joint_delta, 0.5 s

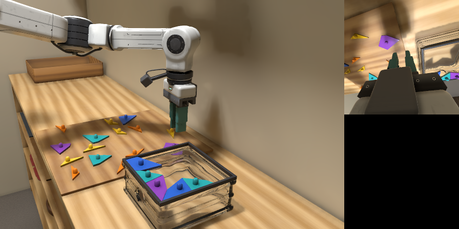R joints -31 72 85 84 -72 -93 -46, 836 -128 112, 0 0 -100, -9 -100 0, 22. Torso joints 441. Base. Camera 423 -757 440, 49 79 -37, 85 -52 2

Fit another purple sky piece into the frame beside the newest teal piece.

R458460529430533558551500 B500500500
